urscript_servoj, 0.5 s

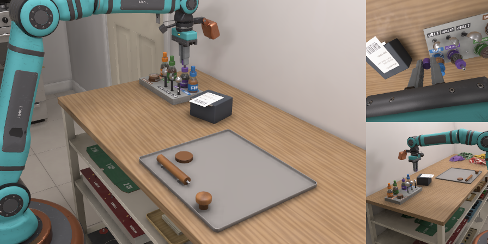R joints -19 14 83 0 83 4, 759 237 178, 0 -1 -100, -26 97 -1, 16. Base. Camera 275 -1255 680, 27 86 -44, 95 -30 0
servoj([-0.3303, 0.2385, 1.4540, -0.0082, 1.4448, 0.0705])
rq_move(219)
set_base([0.000, 0.000, 0.0000])

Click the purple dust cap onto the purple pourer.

servoj([-0.4349, 0.3669, 1.2845, -0.0033, 1.4837, 0.1743])
rq_move(239)
